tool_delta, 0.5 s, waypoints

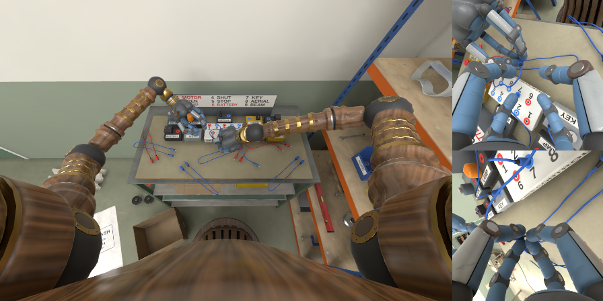R -42 771 493, -59 75 31, 5 41 -91, 7, tips 0 -18 178, 9 0 173, 0 9 173, -18 2 177. L -143 702 540, 62 71 -33, -47 0 -88, 58, tips 0 39 179, 39 0 179, 0 -39 179, -39 0 179. Base. Head 0 60. Camera 919, 0 87 50, 100 0 0

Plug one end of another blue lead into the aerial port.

R478493520506495488493t500507496i499500500m500498499r510493494 L500500500500500500501t500500500i500500500m500499500r499500500 B500500500 E501500
